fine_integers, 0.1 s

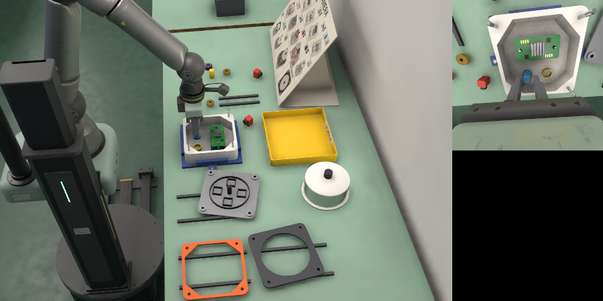R -8 -366 853, 0 1 -100, -100 0 0, 25. Base. Camera -1079 -398 1912, 67 -3 -74, -8 -100 -3
-812,-36605,85306,-22205,22113,83,2453,0,0,0

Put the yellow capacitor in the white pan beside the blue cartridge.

-466,-36709,89025,-22207,22107,82,2453,-1,-2,0
